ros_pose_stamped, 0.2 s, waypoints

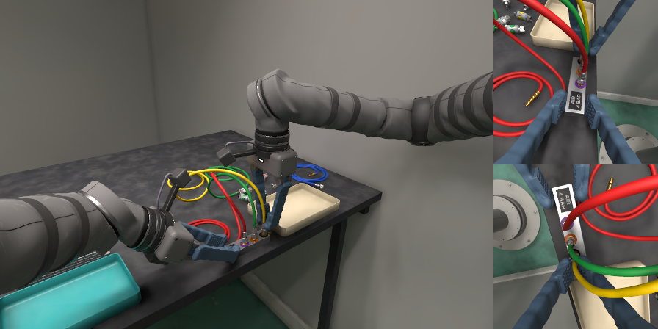R 455 -295 50, 1 -1 -100, 91 -43 1, 6. L 499 -202 25, -31 -75 -59, -92 38 0, 27. Camera 233 183 396, 46 -80 -39, -86 -50 1
right_pose: {position: {x: 0.4549, y: -0.2953, z: 0.0499}, orientation: {x: 0.844, y: 0.536, z: 0.000, w: 0.006}}
right_gripper: {position: 0.0062}
left_pose: {position: {x: 0.4990, y: -0.2015, z: 0.0246}, orientation: {x: 0.494, y: -0.740, z: 0.255, w: 0.377}}
left_gripper: {position: 0.0266}

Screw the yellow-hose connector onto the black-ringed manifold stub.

right_pose: {position: {x: 0.4520, y: -0.2924, z: 0.0509}, orientation: {x: 0.964, y: 0.266, z: -0.002, w: 0.006}}
right_gripper: {position: 0.0004}
left_pose: {position: {x: 0.4991, y: -0.2012, z: 0.0240}, orientation: {x: 0.495, y: -0.741, z: 0.254, w: 0.376}}
left_gripper: {position: 0.0169}
